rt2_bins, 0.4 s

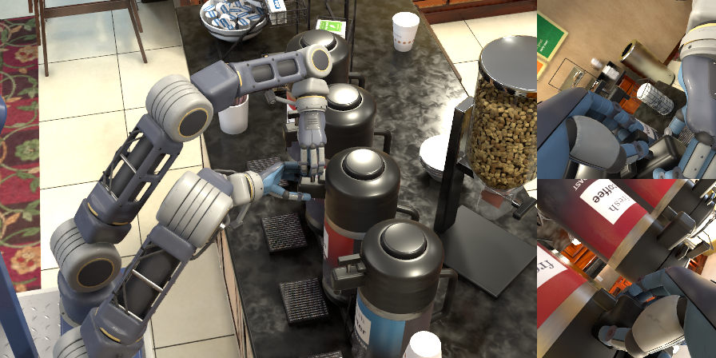R 670 214 344, 90 -35 -26, 36 93 0, 28, tips 14 20 104, 18 60 105, 4 61 105, -10 61 102. L 670 213 407, -4 -24 -97, 14 96 -24, 7, tips 12 -28 104, 19 -46 105, 3 -49 105, -11 -53 102. Camera 367 -1019 1614, 13 70 -70, 98 -19 -2

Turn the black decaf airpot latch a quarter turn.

0 128 128 128 128 128 128 213 128 128 128 128 128 128 128 128 128 128 128 128 128 126 128 128 128 178 255 127 131 130 128 128 128 128 128 128 128 128 128
